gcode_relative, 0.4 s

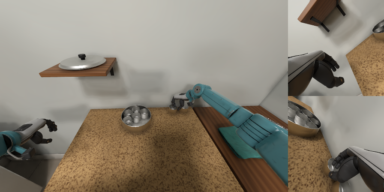R 702 -260 847, 3 2 -100, 83 56 4, 20, tips 15 29 124, 22 65 126, 5 64 126. L 459 388 932, 30 4 -95, -95 -12 -30, 31, tips 15 -24 124, 21 -70 126, 4 -70 125. Base. Head -3 35. Camera 178 -4 1325, 81 -4 -58, -5 -100 0

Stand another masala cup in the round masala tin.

T1 G91 G1 X0.8 Y-0.8 Z-13.4 A0.0 B0.0 C0.0 S20.4
T2 G91 G1 X0.0 Y0.0 Z0.0 A0.0 B0.0 C0.0 S30.5
